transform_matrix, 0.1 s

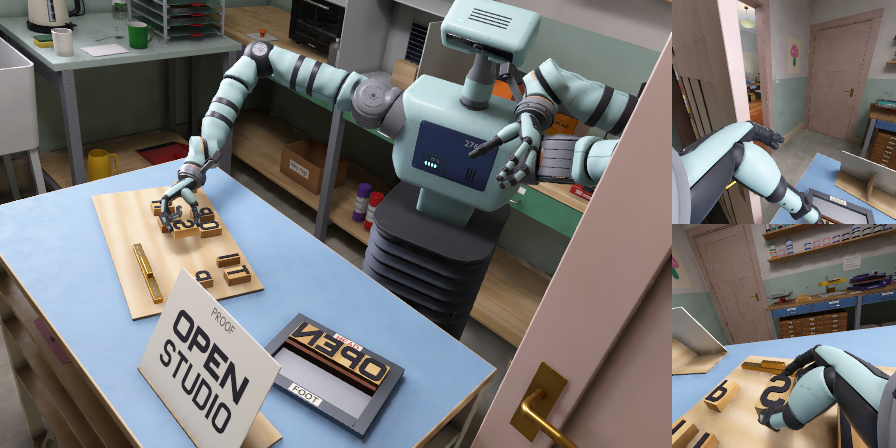R 514 -455 71, 44 70 -57, 85 -53 0, 30, tips 13 10 104, 14 67 106, 5 37 56. L 458 119 413, 52 -51 -69, -76 -64 -10, 81, tips 13 10 103, 18 -89 104, 3 -89 105. Base. Camera 1283 205 771, -78 -31 -55, -45 88 15
right matrix: 0.301 0.847 0.439 0.514 0.483 -0.532 0.696 -0.455 0.822 0.003 -0.569 0.071; gripper: 0.030; thumb: 0.013 0.010 0.104; index: 0.014 0.067 0.106; middle: 0.005 0.037 0.056
left matrix: 0.388 -0.763 0.517 0.458 -0.577 -0.638 -0.510 0.119 0.719 -0.100 -0.688 0.413; gripper: 0.081; thumb: 0.013 0.010 0.103; index: 0.018 -0.089 0.104; middle: 0.003 -0.089 0.105
base: 0.000 0.000 0.000

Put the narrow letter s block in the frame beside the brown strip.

right matrix: 0.260 0.889 0.376 0.529 0.504 -0.457 0.732 -0.409 0.823 -0.001 -0.567 0.077; gripper: 0.015; thumb: 0.014 0.024 0.103; index: 0.015 0.052 0.103; middle: 0.005 0.037 0.055
left matrix: 0.388 -0.764 0.516 0.458 -0.577 -0.638 -0.510 0.119 0.719 -0.100 -0.688 0.413
